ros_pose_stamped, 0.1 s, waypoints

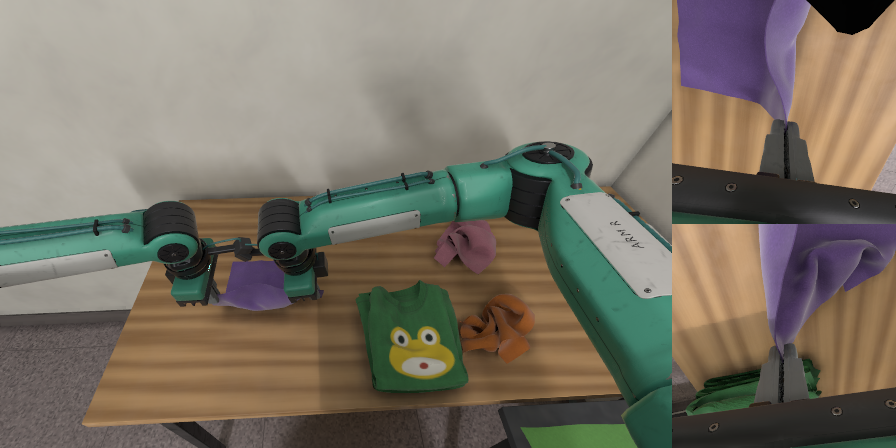R 486 23 881, 9 -18 -98, 100 0 9, 2. L 487 223 879, 9 0 -100, -100 0 -9, 2. Base. Head -3 46. Camera 136 -2 1434, 69 -4 -72, -5 -100 0
right_pose: {position: {x: 0.4859, y: 0.0226, z: 0.8807}, orientation: {x: 0.707, y: 0.700, z: -0.033, w: 0.096}}
right_gripper: {position: 0.0019}
left_pose: {position: {x: 0.4873, y: 0.2226, z: 0.8790}, orientation: {x: -0.706, y: 0.707, z: -0.033, w: 0.032}}
left_gripper: {position: 0.0019}
base: {forward: 0.0000, left: 0.0000, turn_left: 0.000}
head: {pan: -0.053, tilt: 0.798}

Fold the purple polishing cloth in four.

right_pose: {position: {x: 0.4861, y: 0.0227, z: 0.8797}, orientation: {x: 0.706, y: 0.701, z: -0.037, w: 0.092}}
right_gripper: {position: 0.0013}
left_pose: {position: {x: 0.4869, y: 0.2226, z: 0.8776}, orientation: {x: -0.706, y: 0.707, z: -0.029, w: 0.029}}
left_gripper: {position: 0.0001}
base: {forward: 0.0001, left: -0.0010, turn_left: 0.000}
head: {pan: -0.069, tilt: 0.796}
